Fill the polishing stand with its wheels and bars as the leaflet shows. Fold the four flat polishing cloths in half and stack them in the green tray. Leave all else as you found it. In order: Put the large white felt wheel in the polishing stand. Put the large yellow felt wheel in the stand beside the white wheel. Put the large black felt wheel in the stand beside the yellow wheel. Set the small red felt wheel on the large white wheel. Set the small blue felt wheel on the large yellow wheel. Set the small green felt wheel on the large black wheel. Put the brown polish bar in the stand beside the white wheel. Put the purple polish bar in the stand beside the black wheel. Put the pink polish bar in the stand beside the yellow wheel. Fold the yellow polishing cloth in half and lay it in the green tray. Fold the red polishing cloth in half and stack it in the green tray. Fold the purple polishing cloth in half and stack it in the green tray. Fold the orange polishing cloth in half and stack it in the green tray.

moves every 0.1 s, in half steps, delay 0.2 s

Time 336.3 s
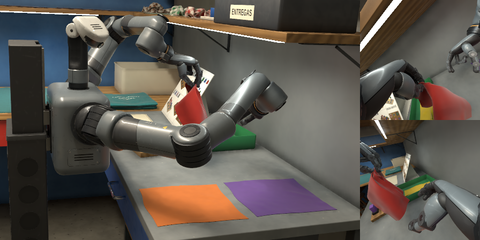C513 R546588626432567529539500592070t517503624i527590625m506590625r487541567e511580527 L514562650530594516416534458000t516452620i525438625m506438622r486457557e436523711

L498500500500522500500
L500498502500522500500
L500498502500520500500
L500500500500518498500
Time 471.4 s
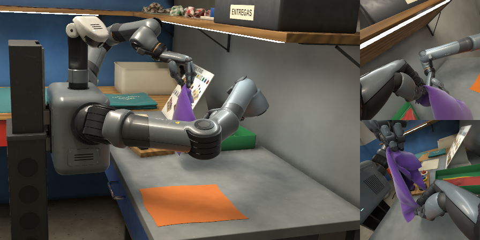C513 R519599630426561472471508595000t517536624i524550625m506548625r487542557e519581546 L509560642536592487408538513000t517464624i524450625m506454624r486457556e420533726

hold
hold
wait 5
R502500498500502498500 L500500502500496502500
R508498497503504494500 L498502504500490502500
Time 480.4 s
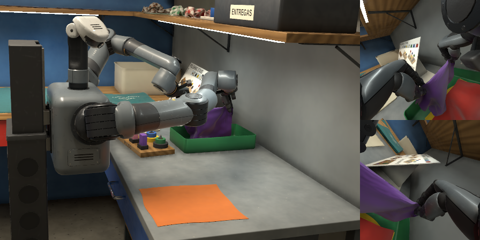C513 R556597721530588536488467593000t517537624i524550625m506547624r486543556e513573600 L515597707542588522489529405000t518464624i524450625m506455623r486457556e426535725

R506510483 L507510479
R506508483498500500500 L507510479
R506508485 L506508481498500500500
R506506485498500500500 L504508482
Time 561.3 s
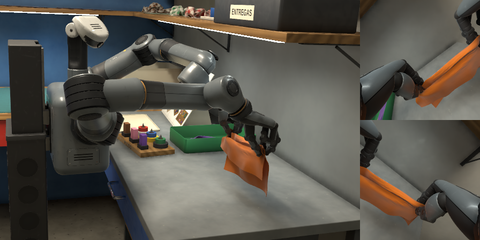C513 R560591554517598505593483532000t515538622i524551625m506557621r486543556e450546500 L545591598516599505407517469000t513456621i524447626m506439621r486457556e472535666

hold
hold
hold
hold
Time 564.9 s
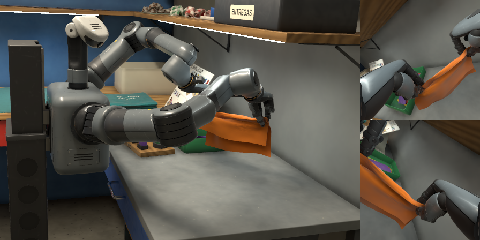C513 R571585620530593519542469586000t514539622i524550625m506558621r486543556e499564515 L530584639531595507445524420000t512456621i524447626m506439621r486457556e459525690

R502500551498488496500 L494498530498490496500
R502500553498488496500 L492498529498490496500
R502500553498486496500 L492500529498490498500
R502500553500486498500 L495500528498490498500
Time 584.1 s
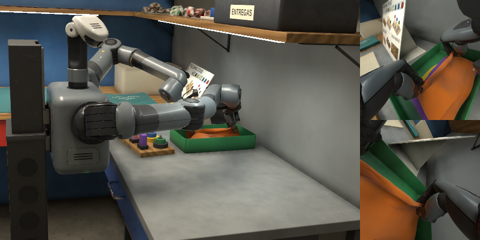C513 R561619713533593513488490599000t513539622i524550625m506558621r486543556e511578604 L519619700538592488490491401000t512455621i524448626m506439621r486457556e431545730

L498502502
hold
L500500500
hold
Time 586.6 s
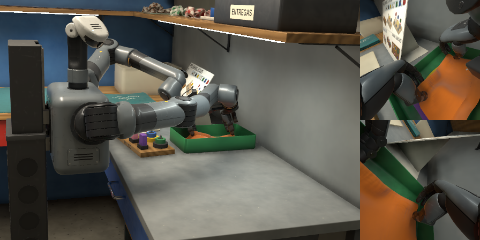C513 R559620719533594512488491599024t517527624i525567624m506567625r487540567e505578612 L517620704538592487491490401024t517474624i525433624m506433625r487459567e427545731

hold
hold
R500490500t500497500i500503500m500503500 L500492498502500500500t500503500i500497500m500497500
R500480498502500500500t500491500i501509500m500508500 L500482498t500508500i501492500m500491500
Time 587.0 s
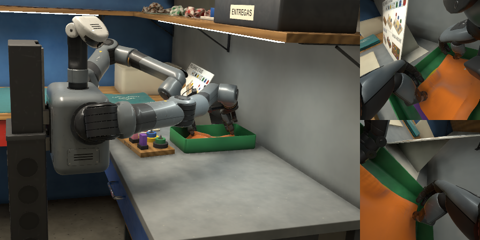C513 R559620719533594512488491599024t517527624i525567624m506567625r487540567e504578613 L517619705538592487491490401024t517474624i525433624m506433625r487459567e427545731

R498472498504500500500t500486500i501514500m500513500e514484484 L498474498504502498500t500514500i501487500m500486500e498498498
R498468496506500501500t500483500i502517500m500517500 L498470500506502499500t500517500i502484500m500483500e490492499
R498466496506502501500t500482500i502517500m500518500 L498468500506502499500t500519500i502482500m500482500
R499466494506502501500t500481500i501516500m500518500 L498466498506504499500t500519500i502484500m500482500
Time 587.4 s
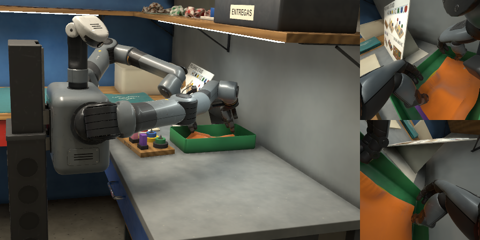C513 R559615719533593514488489599044t517517624i526577624m506577625r487540567e505576611 L517615704538592489490492401044t517483624i526423625m506423625r487459567e426544731

R499466492506502501500t500484500i501515501m500518500 L498468498506504501500t500517500i501485501m500482500
R499468490506502501500t500484498i501512500m500516500 L498470496506504501500t500516498i501488500m500484500
R500468482506504503500 L499470494506506501500
R502468470505506505500i501505498 L497472492506508501500i501495498
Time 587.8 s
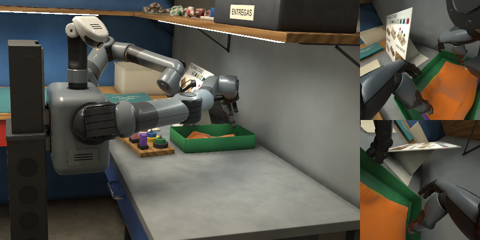C513 R559608718533593518490485598088t517495624i528599625m506600625r487540567e509574607 L517608704538592492488497401089t517506624i528401625m506400625r487459567e424542730

R503466456507510505500 L493470489508508501500
R502468446507512505500e531486423 L492470485508510501500
R504470436507512505500 L492472483508512501500
R504470432507512505500 L492472483510512501500
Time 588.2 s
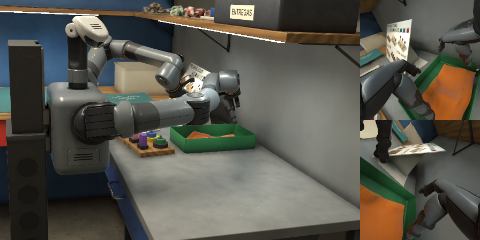C513 R559601711531593521496479598096t517487622i529602625m506607625r487540567e514572597 L516602702537593495482502402096t517513622i529398625m506393625r487459567e423541730

R504472430507514505500 L492474481510512503500
R504474430505516505500 L492474479508514503500
R504478430505514505500 L490476479508514503500
R502480434505514505500 L490478479508514501500
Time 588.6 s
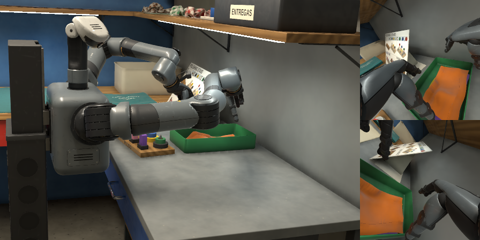C513 R560595696530592523507474596096t517487622i529602625m506607625r487540567e520570579 L515596698535594497473508404096t517513622i529398625m506393625r487459567e421539729

R499482437506514503500e500492434 L491480477508514501500
R499484439504512502500 L493482477508512501500
R497484439503512504500 L493484477508512503500
R497484439505514505500 L495484477508512503500
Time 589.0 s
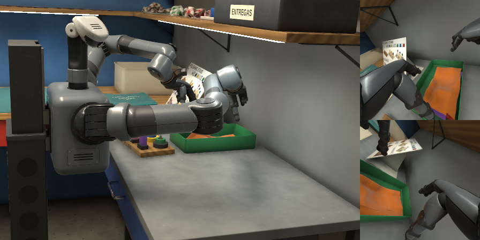C513 R560591682531592524518470594096t517487622i529602625m506607625r487540567e521569563 L513591694534594499463513408096t517513622i529398625m506393625r487459567e420538728

R497486437505514505500 L495482477508512501500
R497486437503514504500 L495484477508512501500
R495486437503514504500 L495484475508512501500
R495484439504514502500 L495484473508512501500e501484488
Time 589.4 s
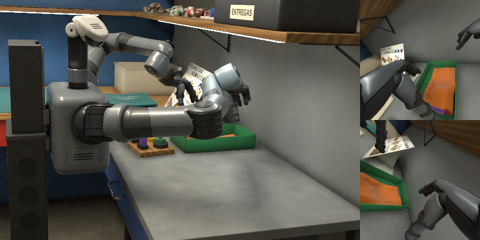C513 R560588668530592524528467590096t517487622i529602625m506607625r487540567e519569550 L511588689533594502454518413096t517513622i529398625m506393625r487459567e420536727

R495486437503514504500 L495484471508512501500
R494486435503514504500e473486442 L495484471508514503500
R494488435503514504500 L496484469508514503500
R491486437503514504500 L496486469506512501500
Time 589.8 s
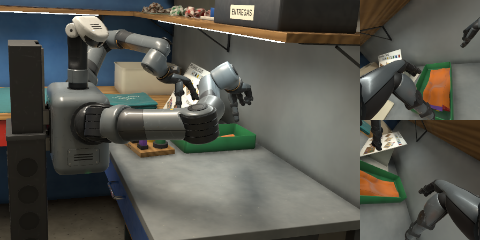C513 R559584654530592524539465585096t517487622i529602625m506607625r487540567e515568538 L510584683532595505446522419096t517513622i529398625m506393625r487459567e421533725

R492488435503514504500 L498488470506512501500
R492490433503516504500 L498486468508512501500
R492488433504516502500 L498486466508512501500
R490488432502514502500 L498488466508514501500
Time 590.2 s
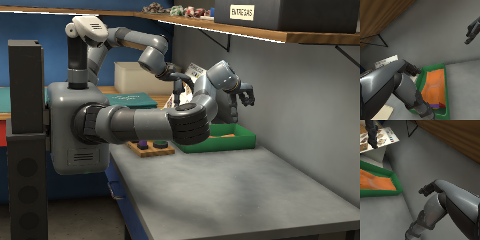C513 R557582640530592524549464579096t517487622i529602625m506607625r487540567e508566525 L510581676531595507438526426096t517513622i529398625m506393625r487459567e423531723

R488488432502514504500 L498488464508514503500
R488490432503516504500 L498488464506514503500
R490492432503516504500 L499490462506514501500
R488492430502516504500 L499490462508512501500
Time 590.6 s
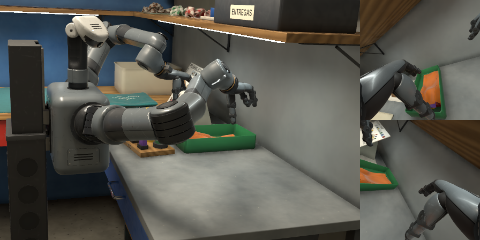C513 R555579627531592523557463573096t517487622i529602625m506607625r487540567e498562514 L510579670531595509432529433096t517513622i529398625m506393625r487459567e426528720

R486492430502516504500 L499490460508512501500
R486492430502516504500 L499492460506514501500e513482477
R486494430502516504500 L501492460506514503500
R486494428502518504500 L501492458508514503500
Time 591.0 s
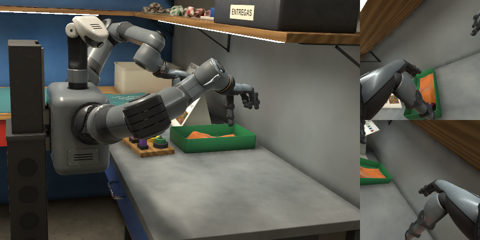C513 R553578609531593521568463563096t517487622i529602625m506607625r487540567e483557505 L510576660531594512424532443096t517513622i529398625m506393625r487459567e430525716

R484496428502518504500 L501494456508514501500
R484496428503516504500 L501496458506514501500
R487496438503514504500e404446515 L500496466504512500500
R490496452502512502500e402416543 L499498472504508500500
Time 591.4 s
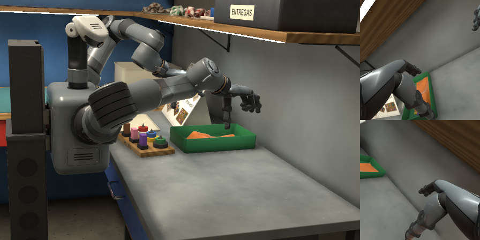C513 R550577596531593518576464555096t517487622i529602625m506607625r487540567e464550500 L510575652531594513419533452096t517513622i529398625m506393625r487459567e434521711

R490500469498508502500e416412561 L499500478504506500500
R493500477498506502500e439434557 L500500484502506500500
R496500483500504502500e463460540 L501498488
Re484484518 L503498494500502500500
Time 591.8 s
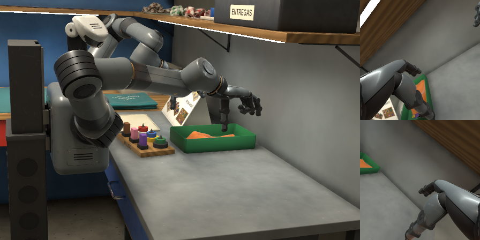C513 R548576584530594517581465547096t517487622i529602625m506607625r487540567e444536507 L510574645531594515416534458096t517513622i529398625m506393625r487459567e437520707

R500500496
hold
hold
hold
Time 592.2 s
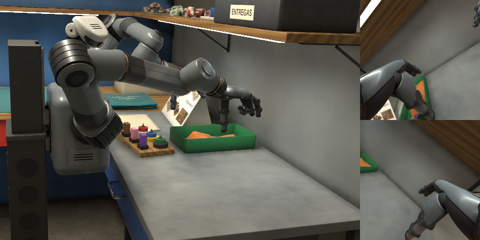C513 R547576582530594516582466546096t517487622i529602625m506607625r487540567e439530512 L510574644531594514415534460096t517513622i529398625m506393625r487459567e437520706

hold
hold
hold
hold
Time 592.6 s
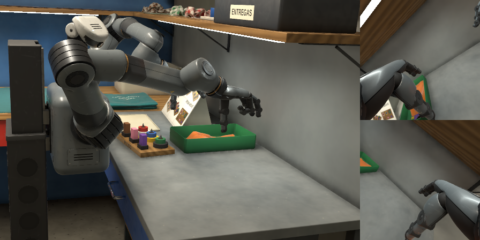C513 R547576582530594516582466546096t517487622i529602625m506607625r487540567e439530512 L510574644531594514415534460096t517513622i529398625m506393625r487459567e437520706

hold
hold
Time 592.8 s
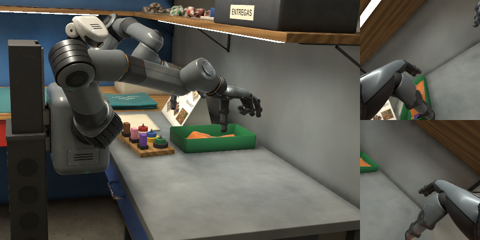C513 R547576582530594516582466546096t517487622i529602625m506607625r487540567e439530512 L510574644531594514415534460096t517513622i529398625m506393625r487459567e437520706

hold
hold
hold
hold
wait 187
done
